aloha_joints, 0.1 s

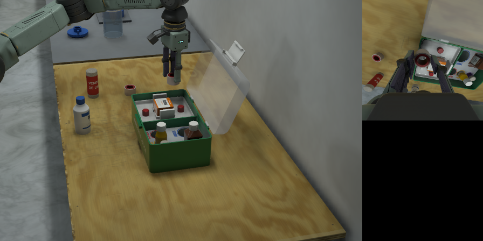R joints -22 106 81 80 75 102 122, 757 -196 161, 0 0 -100, -5 -100 0, 39. Torso joints 549. Base. Camera 15 -1486 883, 44 74 -51, 86 -50 2
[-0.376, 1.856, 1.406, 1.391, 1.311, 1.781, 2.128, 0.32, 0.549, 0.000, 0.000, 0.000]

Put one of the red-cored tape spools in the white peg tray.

[-0.281, 1.834, 1.426, 1.359, 1.339, 1.763, 2.224, 0.30, 0.549, 0.000, 0.000, 0.000]
